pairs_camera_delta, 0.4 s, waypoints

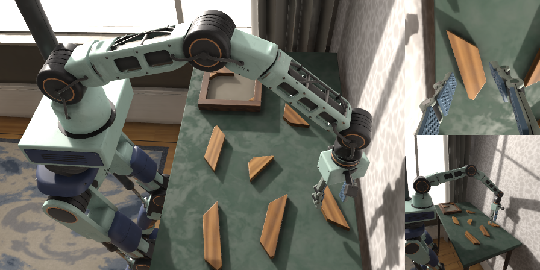R 337 164 1056, 7 63 77, -97 22 -9, 60. Base. Camera 1000, -8 -64 -77

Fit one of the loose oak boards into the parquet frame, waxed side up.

position x=+5 y=+20 z=+18 rotation rx=+0.0 ry=+0.3 rz=-0.4 | base forward=+0 left=+0 turn_left=+0.0
